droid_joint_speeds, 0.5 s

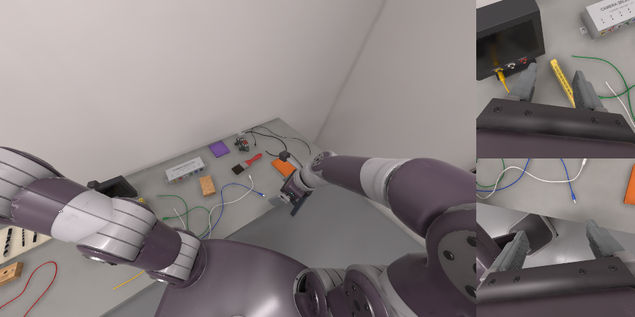R joints -11 -3 -2 139 31 35 103, 327 -67 243, 18 34 -92, 90 -43 2, 94. L joints 90 21 16 122 80 40 27, 204 538 140, 63 17 -75, 19 -98 -7, 58. Torso joints 690. Base. Camera 16 19 743, 64 14 -75, 22 -98 0

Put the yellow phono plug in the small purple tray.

[0.00, 0.00, 0.00, 0.00, 0.00, 0.00, 0.00, 0.00, 0.04, 0.22, -0.10, -0.23, 0.09, -0.33, 0.56, 0.70, 0.000, 0.000, 0.000, 0.000]
